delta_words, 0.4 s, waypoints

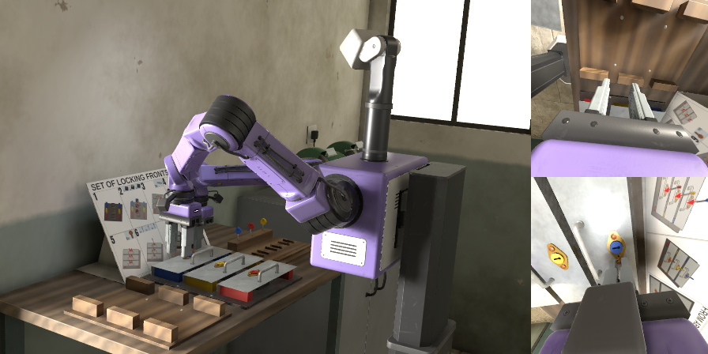R -178 601 1980, 0 100 0, -85 0 52, 8. L -185 509 1627, 0 100 0, -85 0 52, 36. Base. Camera 667, 1 19 98, 100 -6 0

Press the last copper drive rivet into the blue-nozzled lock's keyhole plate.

R right 1 down 11 tipaway 0 close 8 L right 0 tipaway 0 B500500499
